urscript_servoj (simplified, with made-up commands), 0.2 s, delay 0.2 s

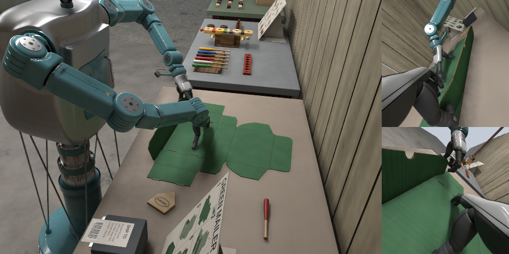R joints 64 -4 -81 50 82 -46 -44, 487 124 -4, 2 3 -100, 8 100 3, 96, tips 15 -37 105, 21 129 107, 4 131 107. L joints 53 81 -87 116 79 -8 -22, 394 288 43, 18 -12 -98, -64 74 -21, 28, tips 16 -17 107, 16 -77 107, 6 -43 75. Torso joints 305. Base. Camera 685 -1021 777, -17 83 -53, 98 22 3
right: servoj([1.1173, -0.0711, -1.4062, 0.8677, 1.4396, -0.7949, -0.7621])
right: rq_move(0)
right: set_thumb([0.015, -0.037, 0.105])
right: set_index([0.021, 0.129, 0.107])
right: set_middle([0.004, 0.131, 0.107])
left: servoj([0.9224, 1.4155, -1.5166, 2.0210, 1.3810, -0.1477, -0.3837])
left: rq_move(179)
left: set_thumb([0.016, -0.017, 0.107])
left: set_index([0.016, -0.077, 0.107])
left: set_middle([0.006, -0.043, 0.075])
set_torso([0.305])
set_base([0.000, 0.000, 0.0000])

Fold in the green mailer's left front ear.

right: servoj([1.0979, -0.0932, -1.4069, 0.8002, 1.4538, -0.7987, -0.8126])
right: set_thumb([0.017, -0.035, 0.106])
right: set_middle([0.004, 0.125, 0.112])
left: servoj([0.9776, 1.3272, -1.4430, 1.9369, 1.9039, -0.3918, -1.0674])
left: rq_move(180)
left: set_thumb([0.016, -0.017, 0.106])
set_torso([0.304])
set_base([0.000, 0.000, -0.0001])
